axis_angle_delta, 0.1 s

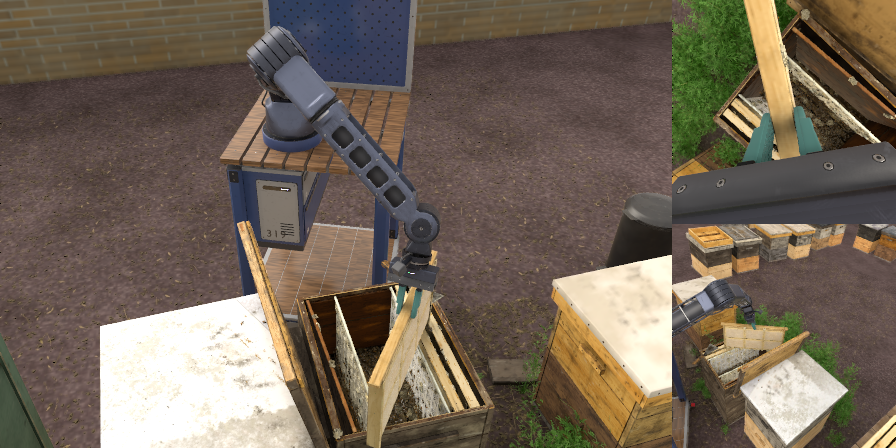R 843 366 453, 33 -7 -94, -21 -98 0, 25. Camera 1926 391 1499, -79 -14 -59, -18 98 0

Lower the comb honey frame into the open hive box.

position: 0.0 0.0 0.7; rotation: -0.03 0.94 0.33 0.1; gripper: 0.0
